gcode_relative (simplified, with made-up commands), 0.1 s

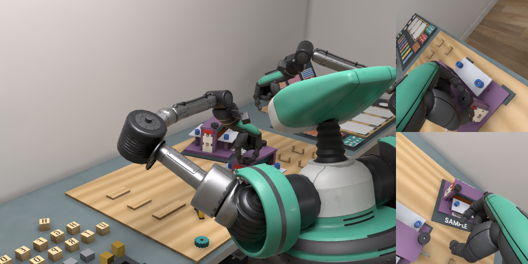R 581 -161 1050, 0 0 -100, 91 42 0, 20, tips 15 22 124, 15 71 125, 7 43 74, -10 40 66, -21 40 59. L 461 -15 950, 0 1 -100, -8 100 1, 19, tips 15 -23 124, 15 -71 125, 7 -44 71, -10 -40 65, -21 -39 59. Base. Camera -663 769 1566, 82 -45 -37, -47 -88 2

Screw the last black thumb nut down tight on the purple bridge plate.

T1 G91 G1 X0.0 Y0.0 Z0.0 A0.0 B0.0 C0.0 S19.6
T2 G91 G1 X0.0 Y0.0 Z0.0 A-0.1 B0.0 C10.3 S19.2
